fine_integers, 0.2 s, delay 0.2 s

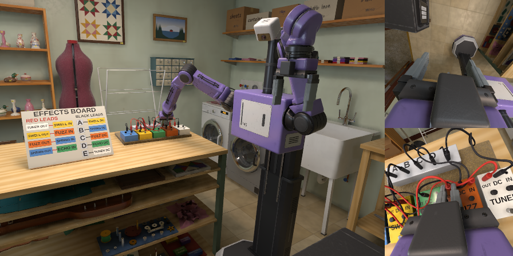R 244 -789 956, -9 -67 -73, -99 14 0, 13. L 382 397 1303, 0 0 -100, 0 -100 0, 94. Base. Camera 981 865 1413, -49 -83 -26, -86 50 3
24419,-78902,95612,16400,-18902,6455,1271,38239,39670,130277,31392,3,5,9400,0,0,0

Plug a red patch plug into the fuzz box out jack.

24494,-79073,94769,15459,-19634,5951,667,38306,39395,130358,31417,9,-14,9400,-7,1,-2
